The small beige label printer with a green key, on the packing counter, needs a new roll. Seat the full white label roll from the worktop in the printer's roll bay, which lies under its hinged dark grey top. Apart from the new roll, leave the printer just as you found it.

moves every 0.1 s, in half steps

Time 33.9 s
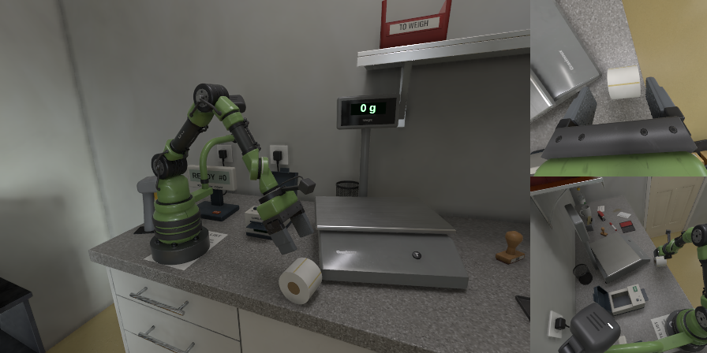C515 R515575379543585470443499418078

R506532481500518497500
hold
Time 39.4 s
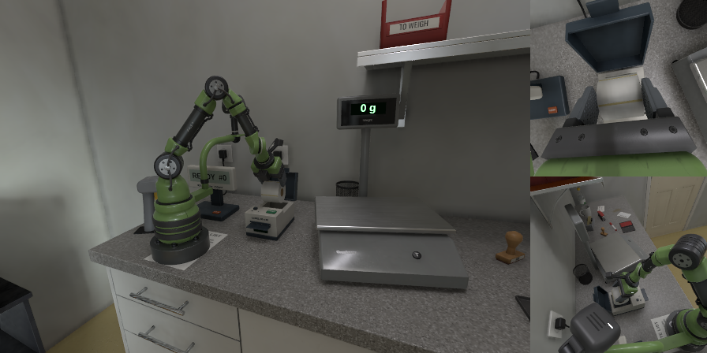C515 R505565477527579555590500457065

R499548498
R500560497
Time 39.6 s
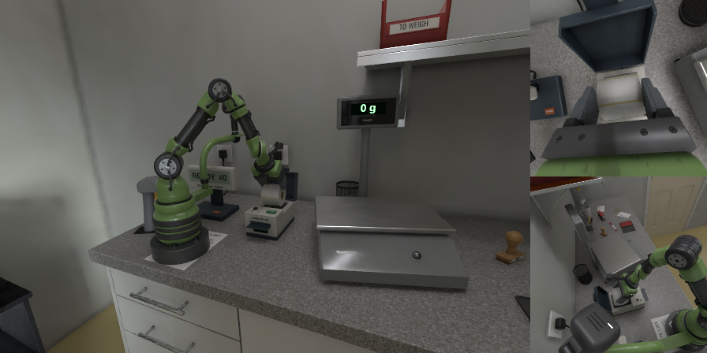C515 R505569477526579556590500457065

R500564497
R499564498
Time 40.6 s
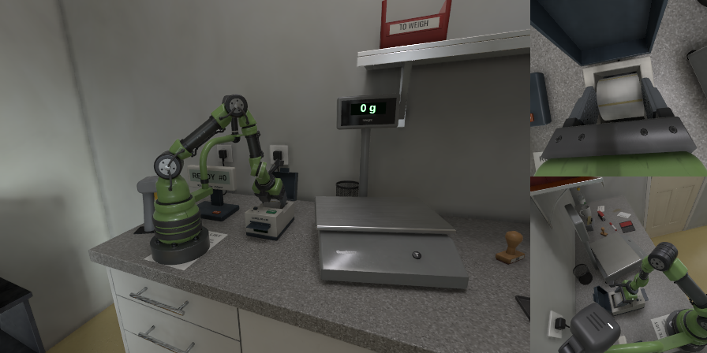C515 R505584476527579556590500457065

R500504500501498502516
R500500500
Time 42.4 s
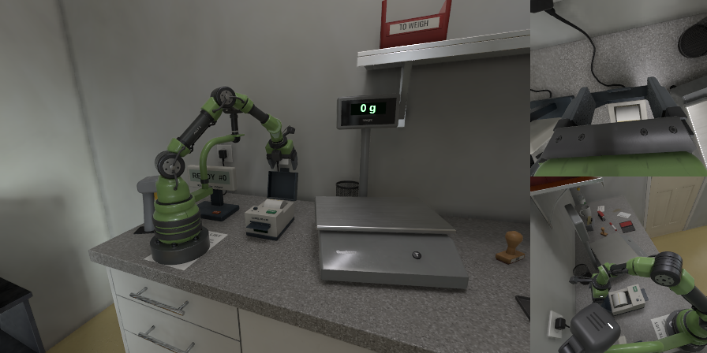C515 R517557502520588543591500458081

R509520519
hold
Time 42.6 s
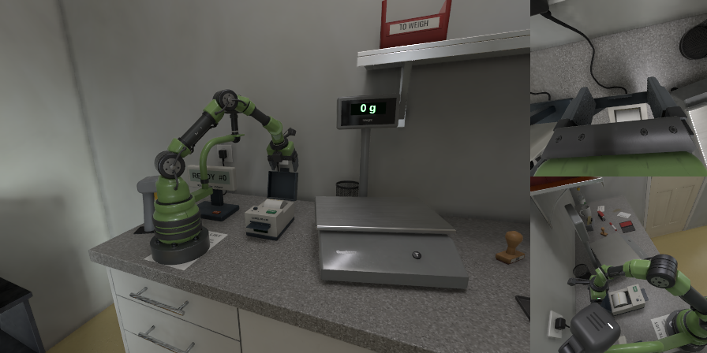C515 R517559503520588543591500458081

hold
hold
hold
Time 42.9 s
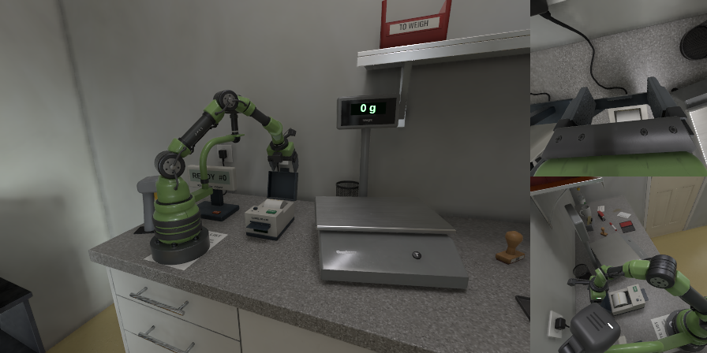C515 R517559503520588543591500458081

R500500500500500500460
R500500500500500500460
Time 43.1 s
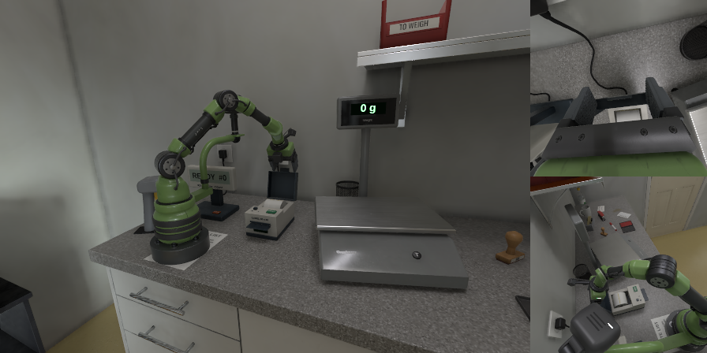C515 R517559503520588543591500458066

R500500500500500500468
hold
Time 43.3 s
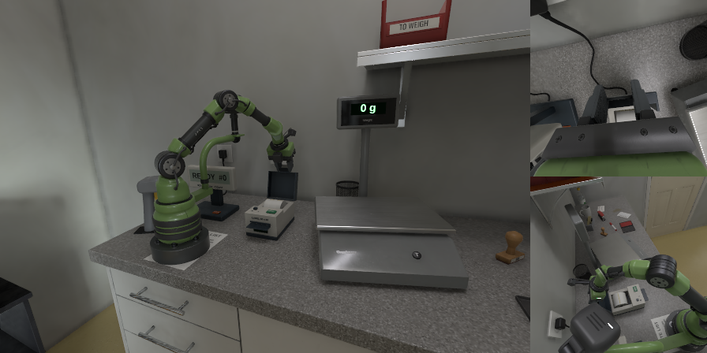C515 R517559503520588543591500458038

hold
hold
R497496492500500500494
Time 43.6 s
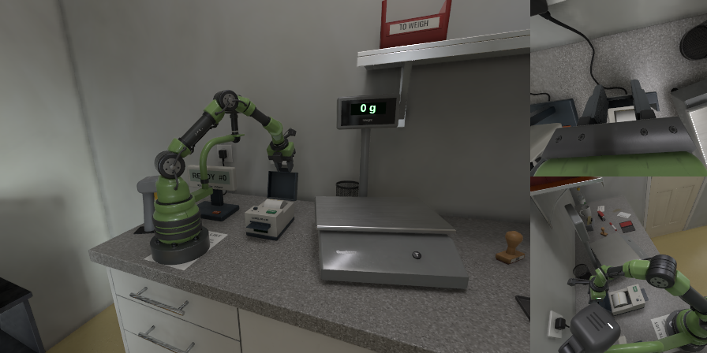C515 R517559503520588543591500458038

R490488480502500499500
R481482457503500498500
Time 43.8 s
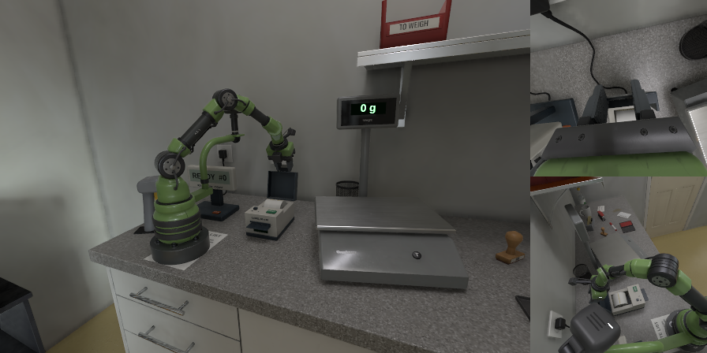C515 R517558502520587544591500458038

R469476434503500498500
R460480415506500498500
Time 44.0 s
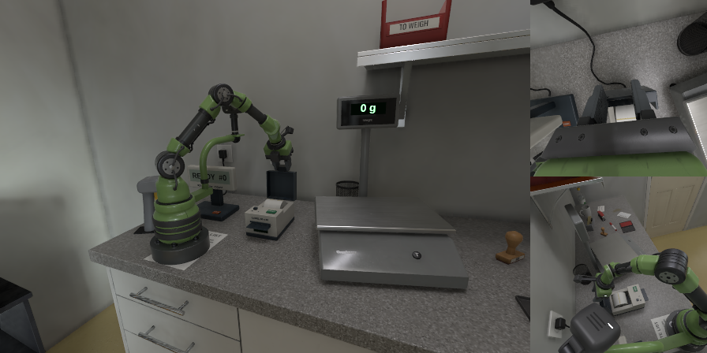C515 R514556496522586546591500458038

R456490406506502498500
R457504403506502498500
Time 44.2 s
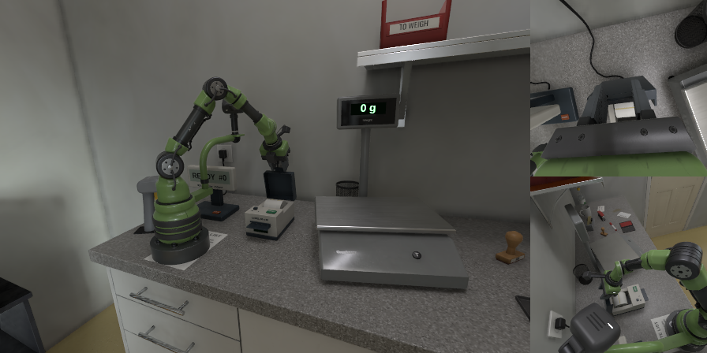C515 R511555489523584549591500458038

R457518403506500498500
R457532407508500497500
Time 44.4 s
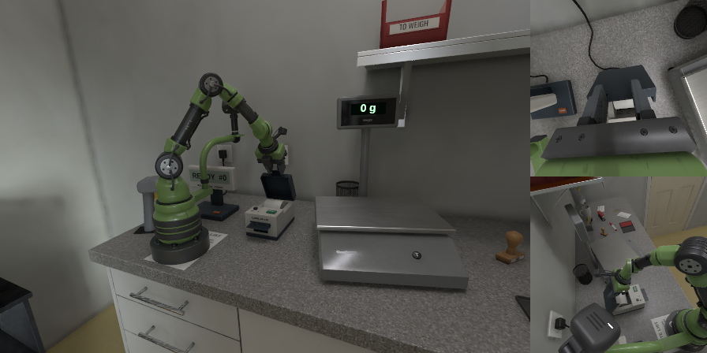C515 R507557481524583551591500458038

R460546411508500497500
R463560418508500497500
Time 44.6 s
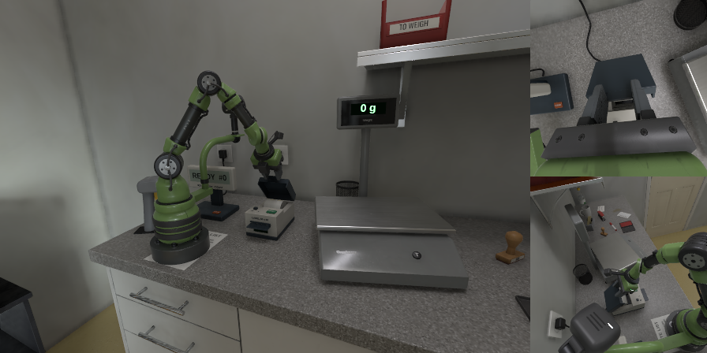C515 R504560474525581554591500458038

R466572426506500498500
R472578438505500496500
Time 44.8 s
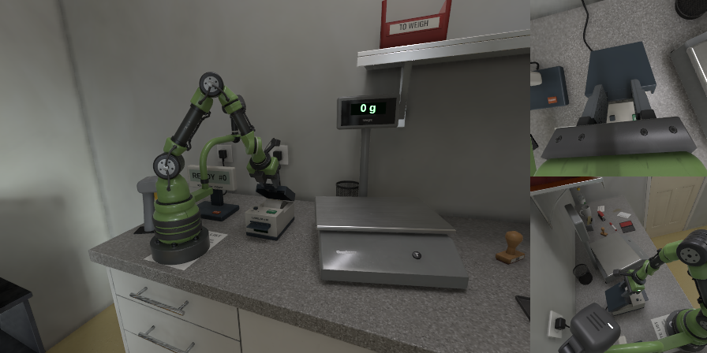C515 R501566468526579556591500458038

R477576452503500498500
R485566466503500498500
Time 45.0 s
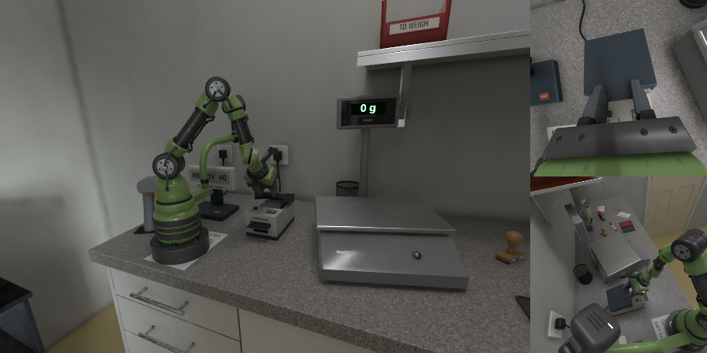C515 R499572464527577557591500458038

R491554477
R495544484500500500500
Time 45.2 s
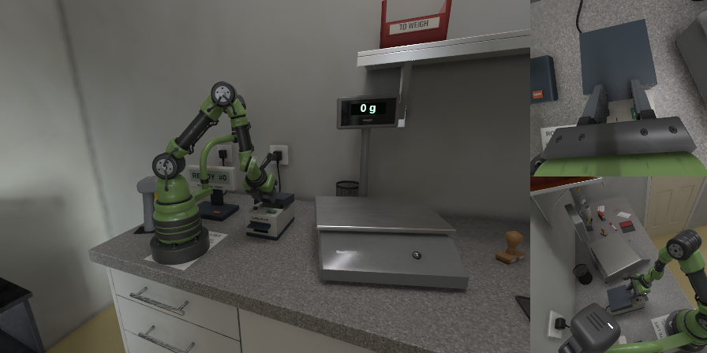C515 R498576463528576558591500458038

R496538488
R499530491
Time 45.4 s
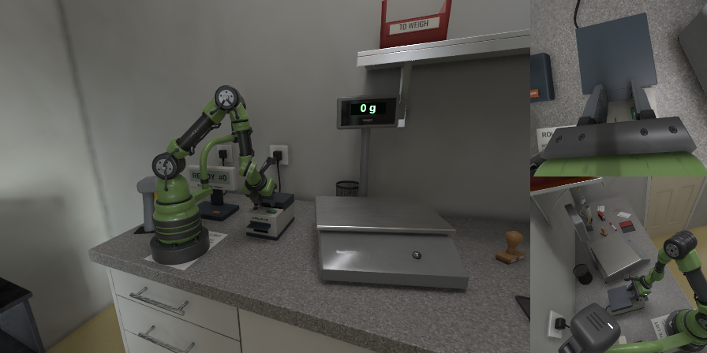C515 R498579462528576559591500458038

hold
R499510496
R500504497497500502500
R500502497
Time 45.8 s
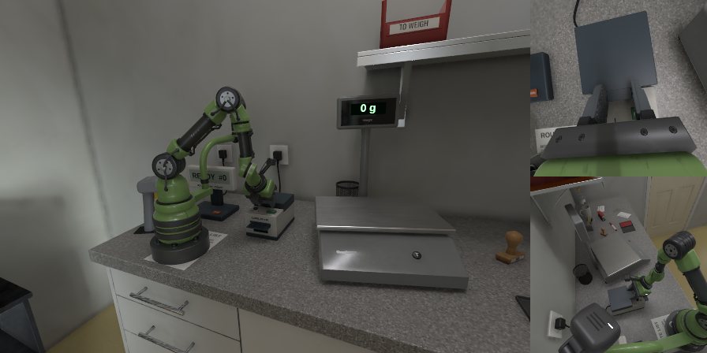C515 R498579462528576559591500458038

hold
hold
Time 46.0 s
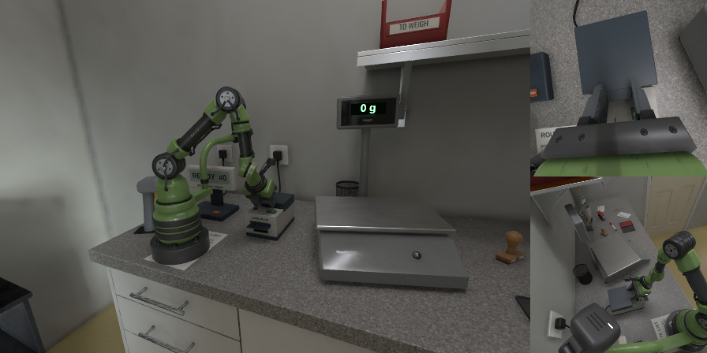C515 R498579462528576559591500458038

hold
R500500497498500501524
R499498496
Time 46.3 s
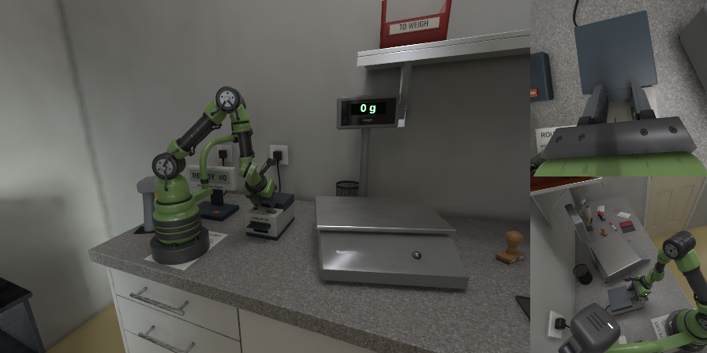C515 R498579462528576559591500458042

R499490491
R495478486
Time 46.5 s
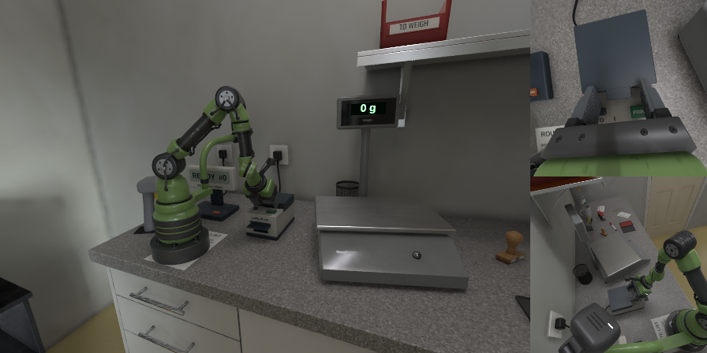C515 R498579461527576558591500458062

R489458478
R486442471
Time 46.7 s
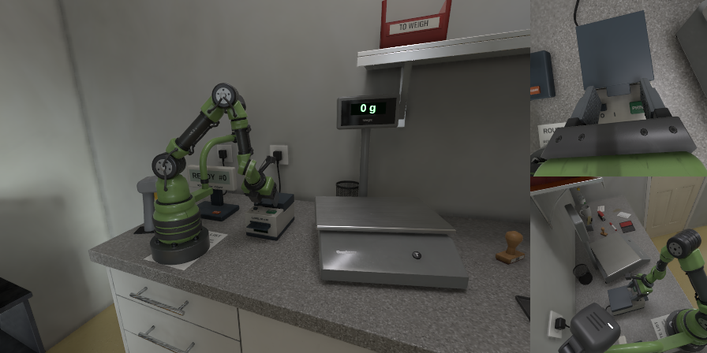C515 R497576460527577558591500458062

R484432467
R484430467
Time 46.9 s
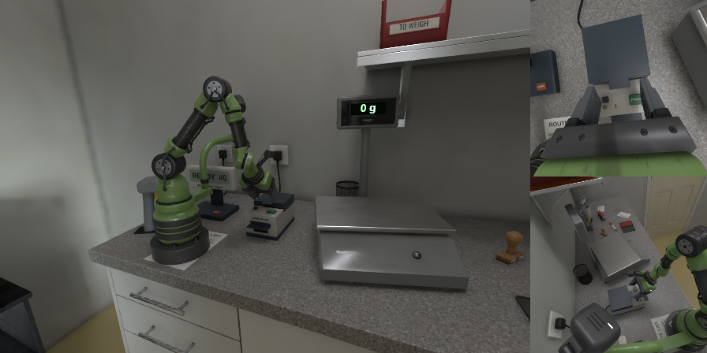C515 R496570457527576558591500458062

R487440472
R490456480
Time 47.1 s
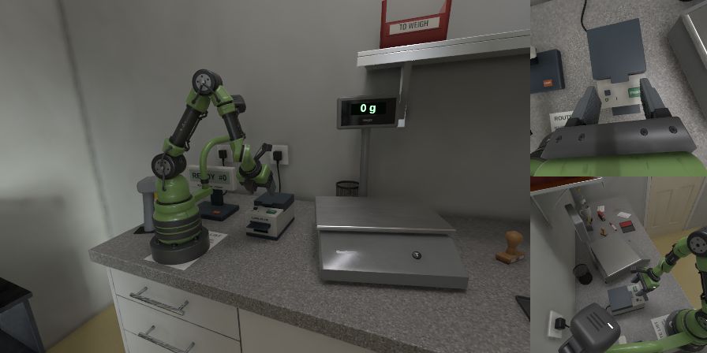C515 R495565454527577558591500458062

R495474489
hold
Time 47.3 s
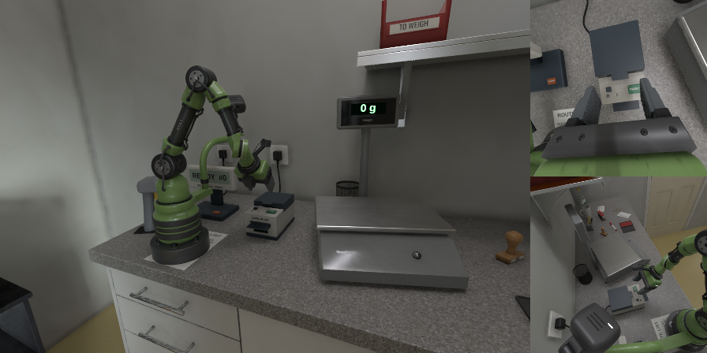C515 R494562453527577558591500458062

hold
hold
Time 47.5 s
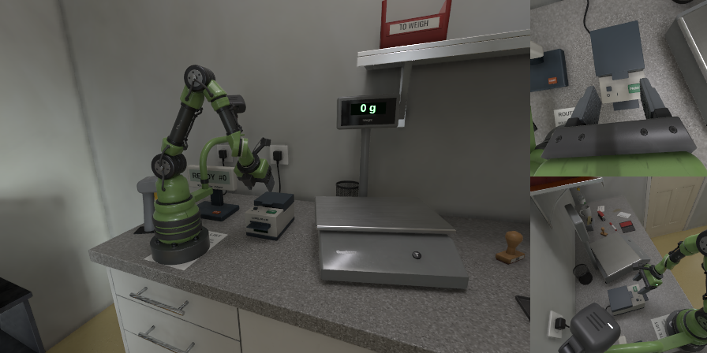C515 R494561453527577558591500458062

hold
hold
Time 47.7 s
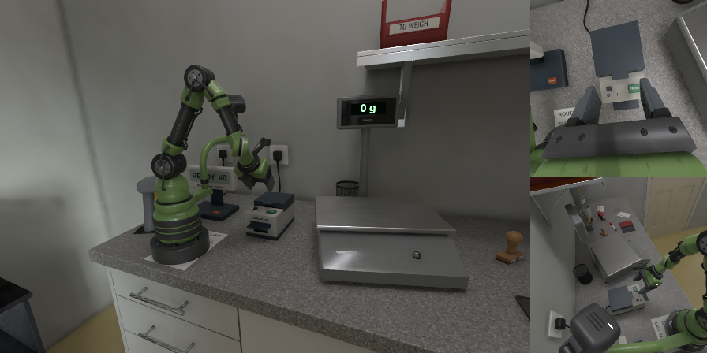C515 R494561453527577558591500458062

hold
hold
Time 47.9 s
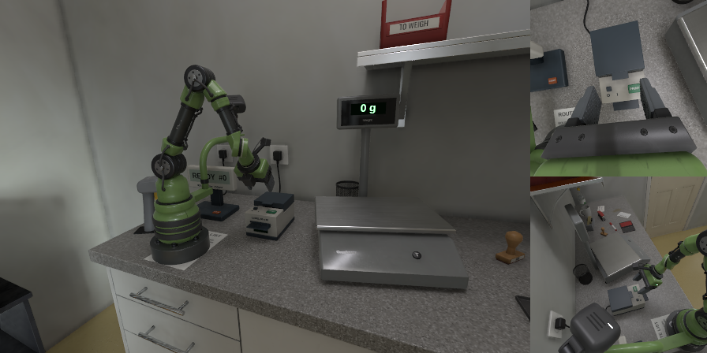C515 R494561453527577558591500458062

hold
hold
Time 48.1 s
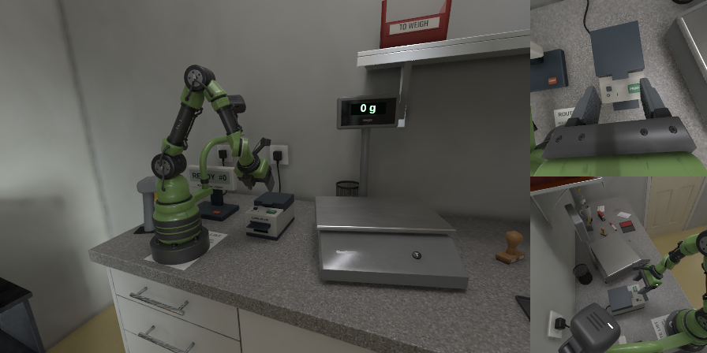C515 R494561453527577558591500458062

done
